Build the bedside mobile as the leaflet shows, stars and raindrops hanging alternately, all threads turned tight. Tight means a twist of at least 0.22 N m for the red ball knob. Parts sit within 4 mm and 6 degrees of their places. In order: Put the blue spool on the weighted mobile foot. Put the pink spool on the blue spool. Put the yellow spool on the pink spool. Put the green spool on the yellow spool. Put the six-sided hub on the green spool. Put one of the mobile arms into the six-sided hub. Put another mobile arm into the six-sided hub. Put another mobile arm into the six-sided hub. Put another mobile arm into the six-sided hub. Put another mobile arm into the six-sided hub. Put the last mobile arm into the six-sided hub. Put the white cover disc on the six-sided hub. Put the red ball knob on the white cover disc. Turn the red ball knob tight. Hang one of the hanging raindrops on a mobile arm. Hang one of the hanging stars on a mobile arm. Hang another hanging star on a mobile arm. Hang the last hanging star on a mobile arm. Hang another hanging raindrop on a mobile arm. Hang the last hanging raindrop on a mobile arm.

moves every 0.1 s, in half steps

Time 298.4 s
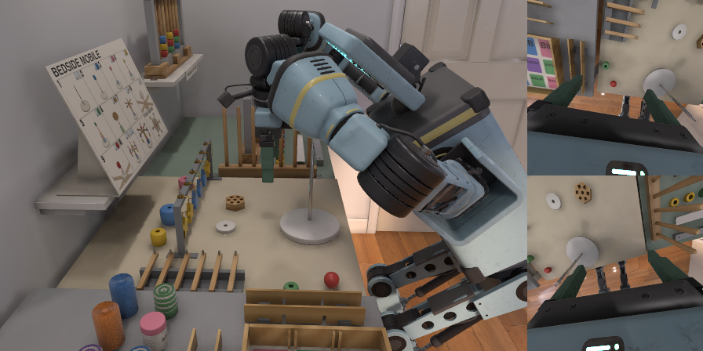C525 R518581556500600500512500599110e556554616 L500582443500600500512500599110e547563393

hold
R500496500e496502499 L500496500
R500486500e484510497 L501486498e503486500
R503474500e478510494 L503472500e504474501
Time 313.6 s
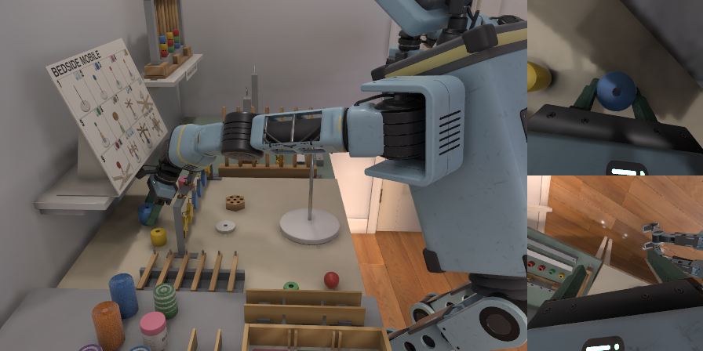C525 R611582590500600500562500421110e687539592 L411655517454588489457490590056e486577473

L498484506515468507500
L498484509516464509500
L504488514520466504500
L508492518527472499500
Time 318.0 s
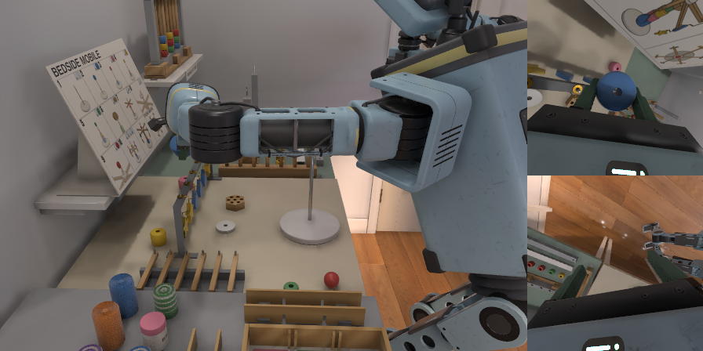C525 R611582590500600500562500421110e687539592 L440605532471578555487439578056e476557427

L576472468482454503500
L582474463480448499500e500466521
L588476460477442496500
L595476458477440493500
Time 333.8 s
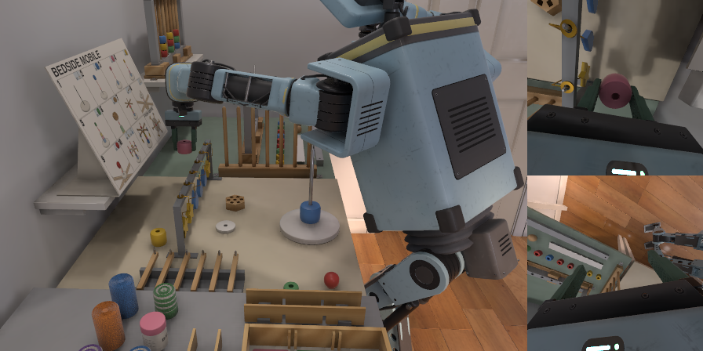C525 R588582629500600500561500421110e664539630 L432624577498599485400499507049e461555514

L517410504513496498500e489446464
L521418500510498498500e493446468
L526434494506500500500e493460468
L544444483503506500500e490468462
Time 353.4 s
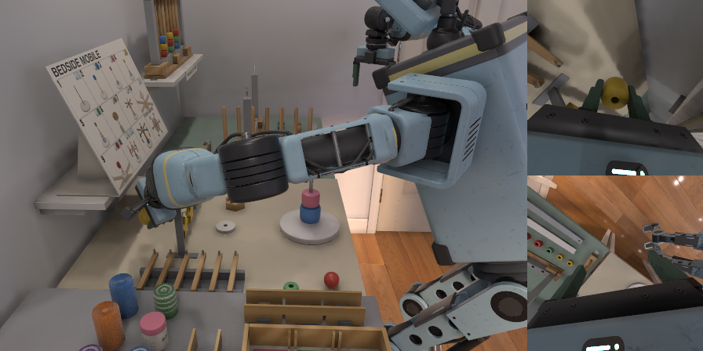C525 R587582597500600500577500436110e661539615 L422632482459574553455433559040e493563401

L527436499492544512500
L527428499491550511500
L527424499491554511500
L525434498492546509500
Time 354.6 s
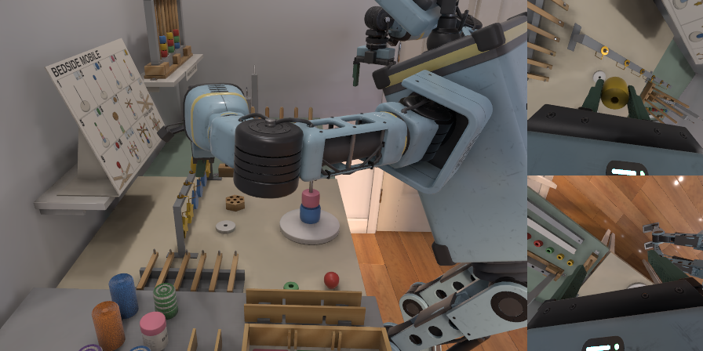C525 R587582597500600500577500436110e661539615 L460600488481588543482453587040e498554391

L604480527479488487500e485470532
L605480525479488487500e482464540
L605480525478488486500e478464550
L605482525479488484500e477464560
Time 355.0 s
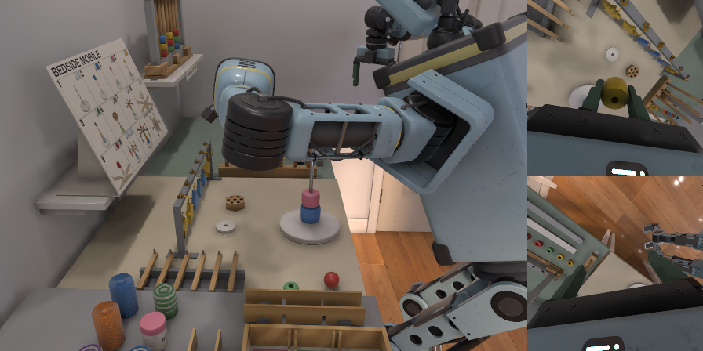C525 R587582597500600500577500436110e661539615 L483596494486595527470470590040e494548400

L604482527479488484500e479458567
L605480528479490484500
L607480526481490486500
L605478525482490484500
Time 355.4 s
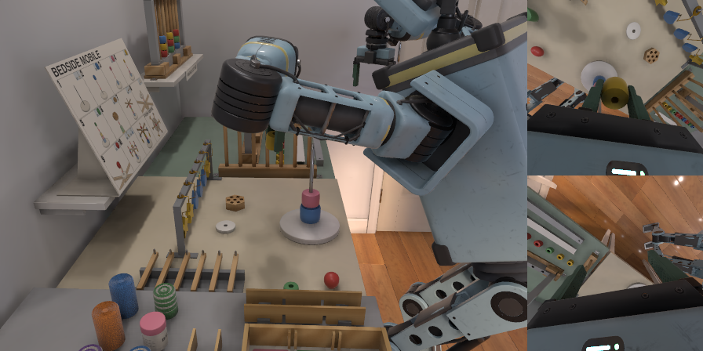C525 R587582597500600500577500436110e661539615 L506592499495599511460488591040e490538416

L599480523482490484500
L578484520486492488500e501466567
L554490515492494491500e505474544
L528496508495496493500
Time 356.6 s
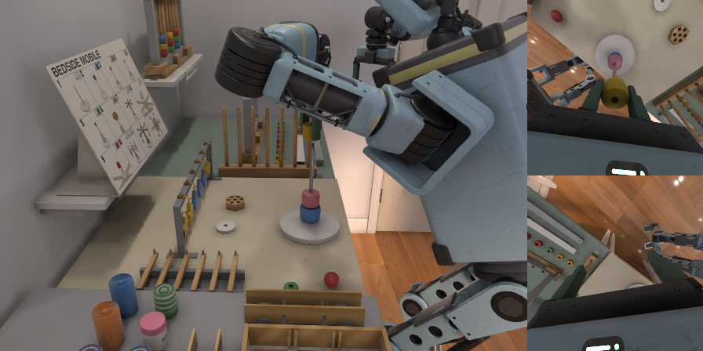C525 R587582598500600500576500436110e661539615 L528589506503600501455500589041e490529436

L516516506
L506522502
L500524500
L500526500
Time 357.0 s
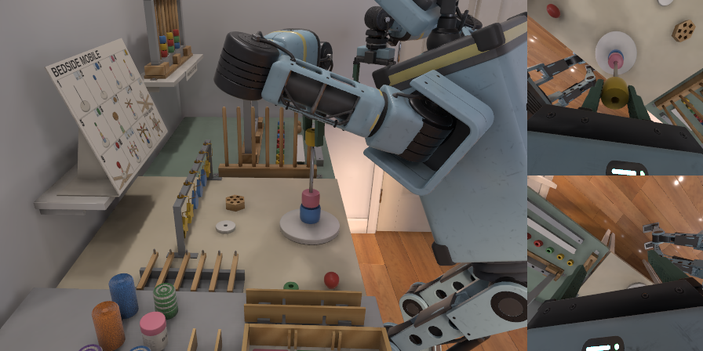C525 R587582597500600500577500436110e661539615 L529594506504600502455500589041e489531438

L500538500
L500548500500500503500e495512509
L498544499498500509500
L498532499493500515500
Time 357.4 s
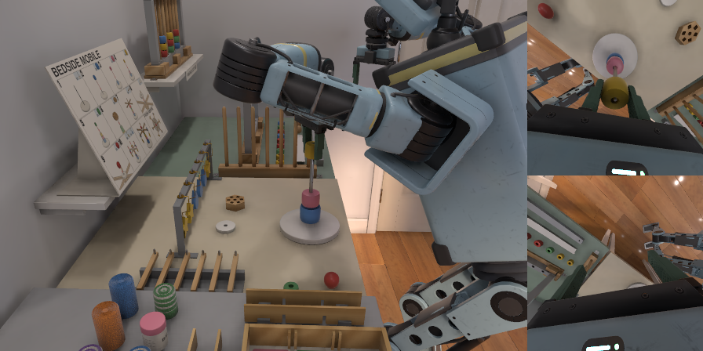C525 R587582597500600500577500436110e661539615 L529603506500600501455499589041e489534441

L497528497486500525500
L497526497481500537500
L496524499480500541500
L496522499480500541500
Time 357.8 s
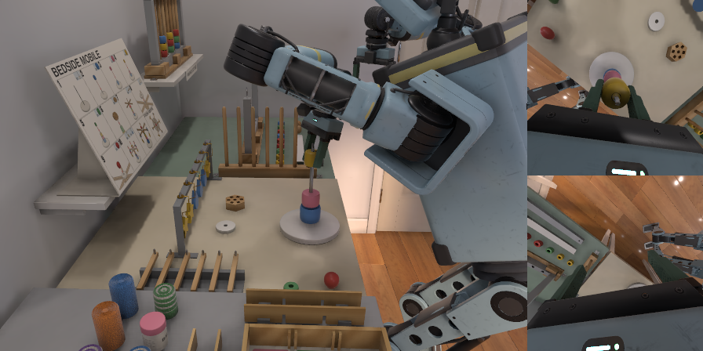C525 R587582597500600500577500436110e661539615 L528609506473595487455500589040e492530457

L496520499479500543500e546482603
L497518497479500543500e554486602
L497518497479500543500e557500599
L497520497479500540500e559510594
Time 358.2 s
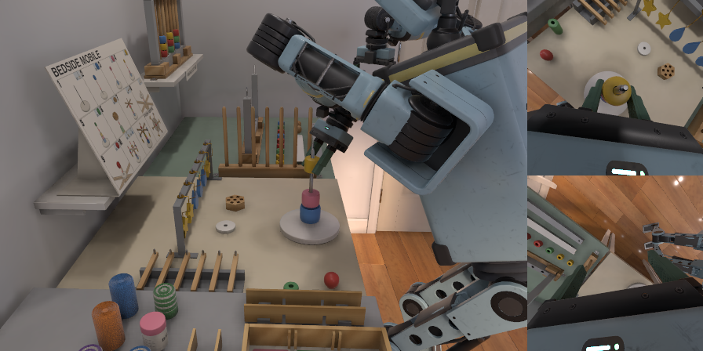C525 R587582597500600500577500436110e661539615 L527613506445579472455499589040e503528479

L497522497480500538500
L497524497483500535500
L498530499488500524500
L500534500494500510500
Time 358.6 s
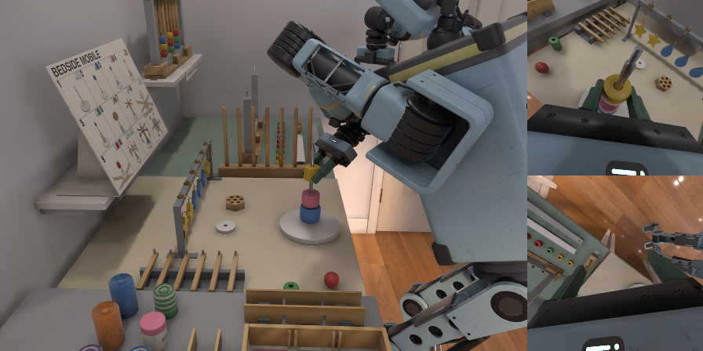C525 R587582597500600500577500436110e661539615 L526619505429561464455500589040e514534496

L500536500499500504500
L500536500
L500528500
L502520501
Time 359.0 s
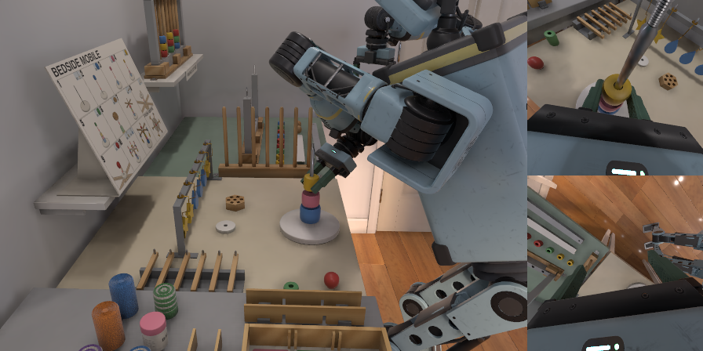C525 R587582597500600500577500436110e661539615 L526626505429560464455499589040e516539499

hold
L501504498
hold
hold
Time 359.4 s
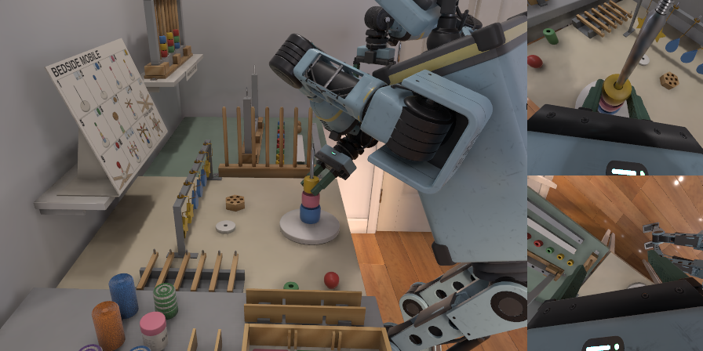C525 R587582597500600500577500436110e661539615 L526627505429560464455499589040e516541499

L500498500498500499517
hold
hold
hold
L503498503
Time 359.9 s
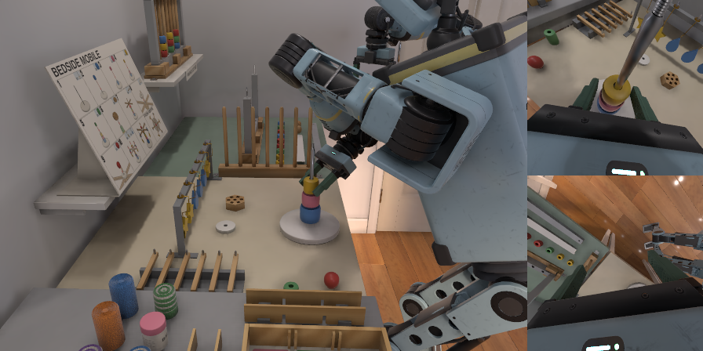C525 R587582597500600500577500436110e661539615 L526627505429560464455500589057e515540499

L515488507
L528476514
L529468515501498498500
L522464514504496495497
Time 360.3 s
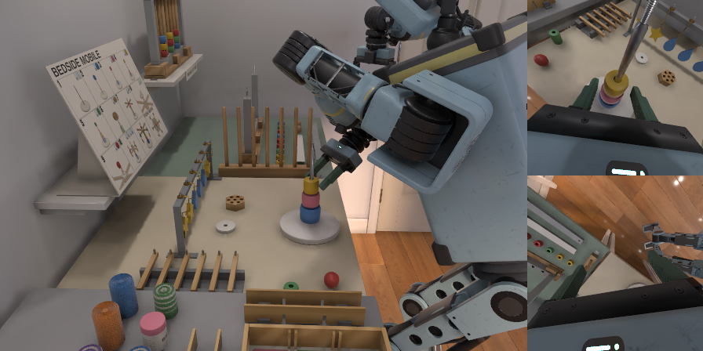C525 R587582597500600500577500436110e661539615 L531622508429561464454500589057e518538500

L505456504508492488500
L485446493511488481500
L464442477515482473500
L451444465518476468500
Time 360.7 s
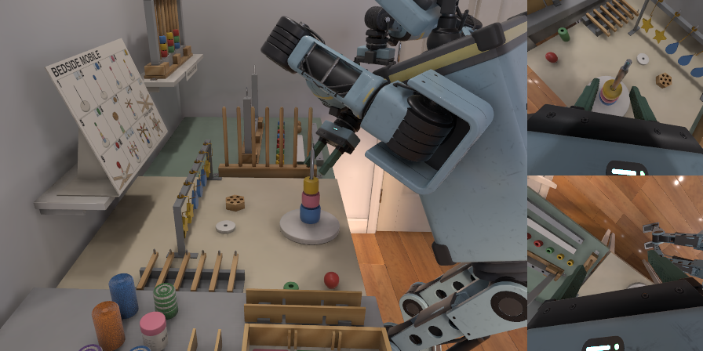C525 R587582598500600500577500436110e661539615 L529611506442573464446499584054e508529487

L442458457519474469500e425468358
L441476452518474473500
L441500452516476479500
L441526452513476485500
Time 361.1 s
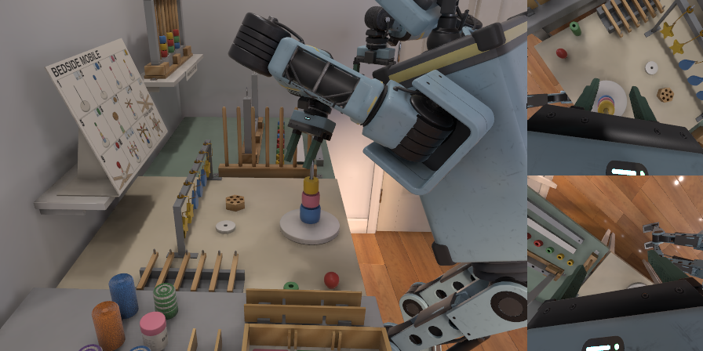C525 R587582597500600500577500436110e661539615 L516605496466588466431501573054e494526457

L443548453510476488500
L444560454509478492500
L446564456508482497500e482538432
L452562458507486498500
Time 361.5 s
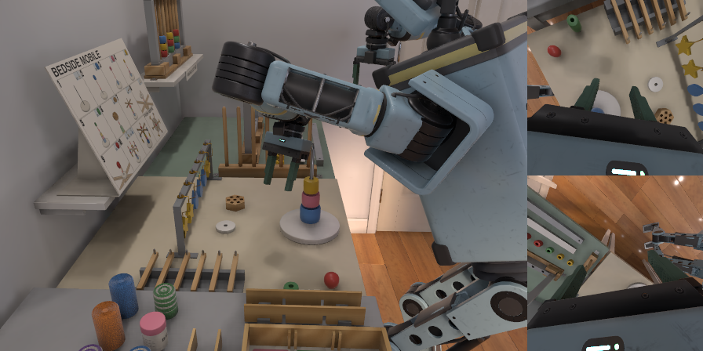C525 R587582597500600500577500436110e661539615 L503617486477592468420501560054e488536438

L462550467504490498500
L474536478503492500500e492536464
L488516490e496522480
L497504497
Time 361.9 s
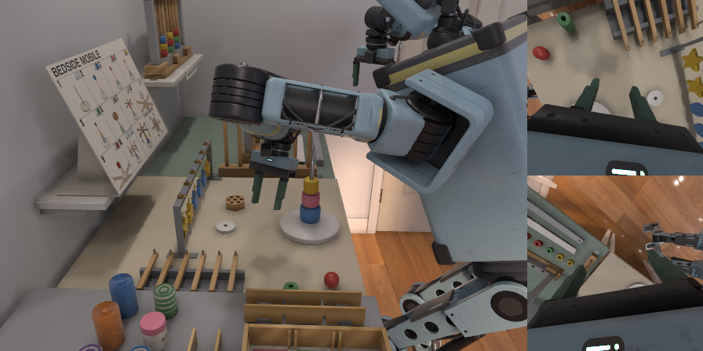C525 R587582597500600500577500436110e661539615 L497626481480593470417500555054e486542430

hold
hold
B500500501
B495502511
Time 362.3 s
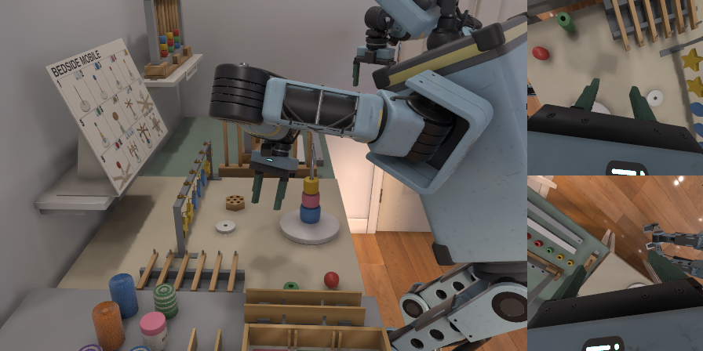C525 R587582597500600500577500436110e661539615 L497625481480593470417500556054e486542430

B486505528
B478507545
B473509554
B474509553
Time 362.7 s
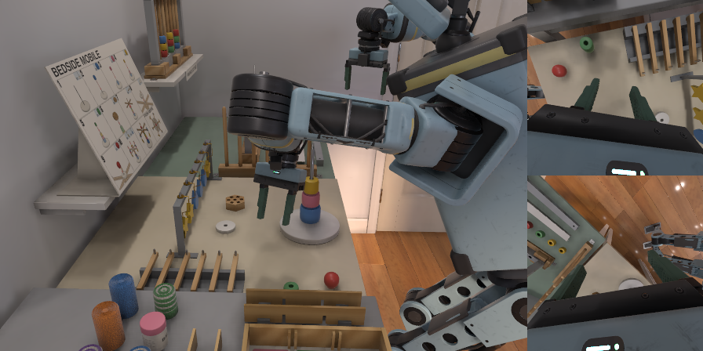C525 R578582585500600500584500445110e649539612 L503625458483593467411500545054e498542408

L500500500 B479507543
B488504526
hold
hold
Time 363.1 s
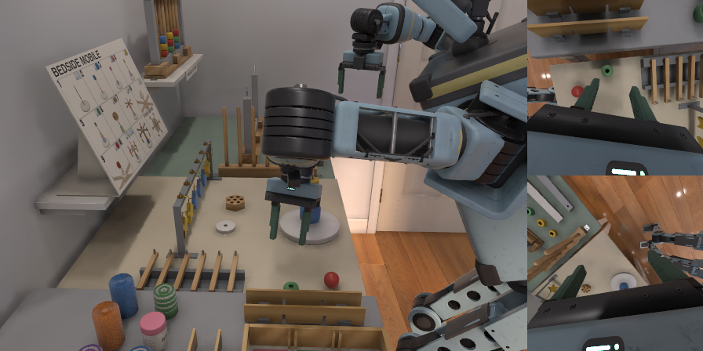C525 R572582575500600500588500453110e640539608 L509625442486593466407500537054e508542391

hold
hold
hold
hold
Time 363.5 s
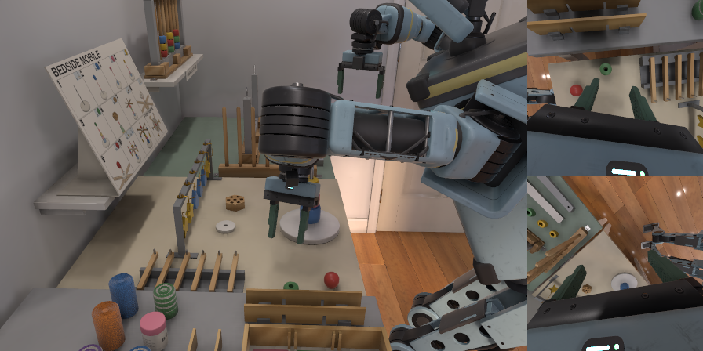C525 R572582576500600500588500453110e640539609 L508625443486593466407500537054e507542392

hold
L502512491508498497500
L507526482519496493500e514534441
L509542471529494488500e527554404
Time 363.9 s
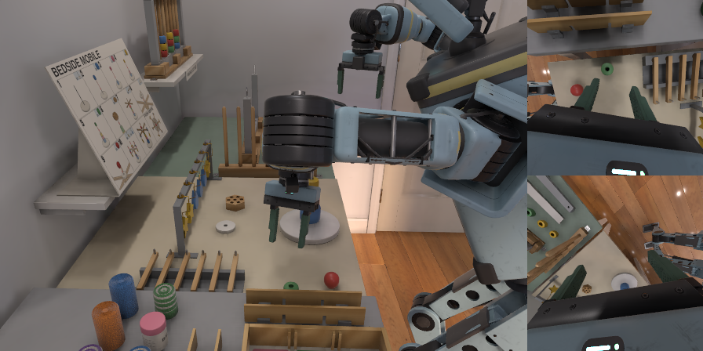C525 R572582576500600500588500453110e641539609 L509628442489595472407500536054e509546386

Re499504502 L510552464536492486500e545558390
L510560467535492488500e550554403
L509560474529494491500e547550424
L507550482518496494500e532542454
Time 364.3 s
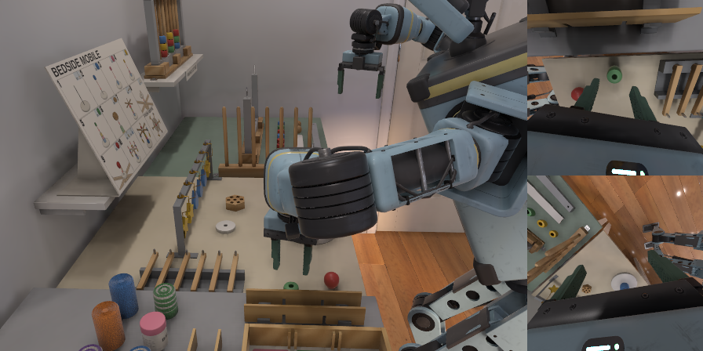C525 R572582576500600500588500453110e640540609 L511641434499600496405500531054e519558365

L501532493
L500518497503500500500
L500506500
hold
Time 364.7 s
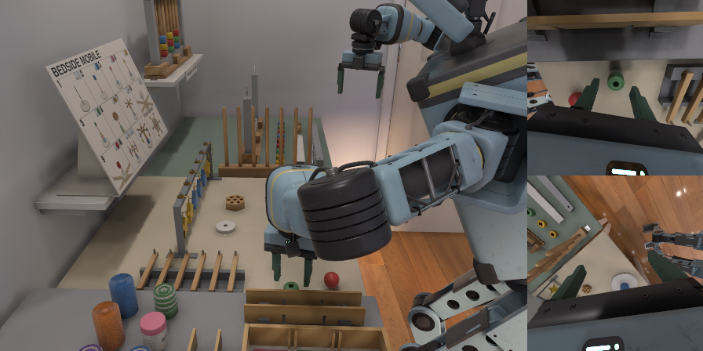C525 R572582576500600500588500453110e640540609 L511645433500600500405500530054e521561363

hold
L499514502
L497528503
L499534502
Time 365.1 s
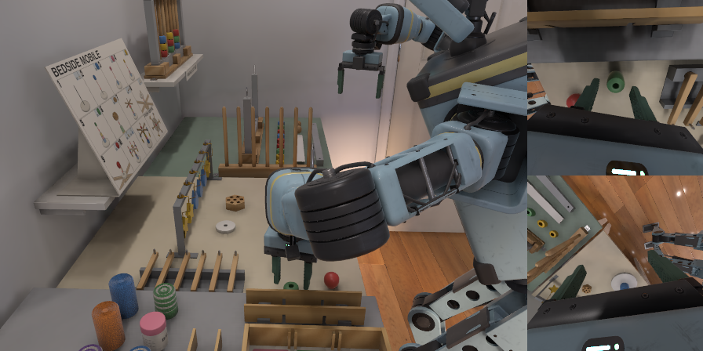C525 R572582576500600500588500453110e640540609 L511648434500600500405500530054e520562364

L499532502
L500526500
L500520500500500500460
L498512499500500500460
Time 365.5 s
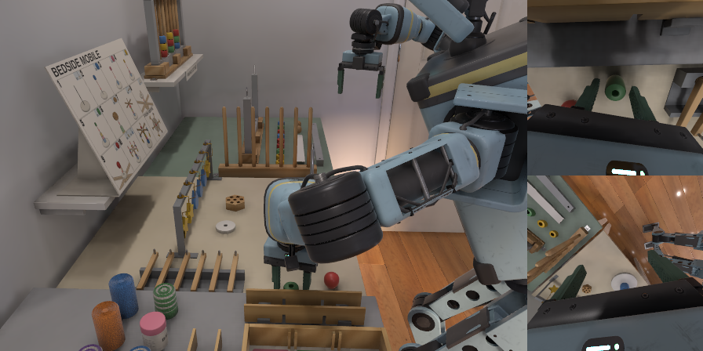C525 R572582576500600500588500453110e640540609 L511654434500600500405500530046e519564366

L500506500500500500460
L500502500500500500467
hold
hold
L500482500
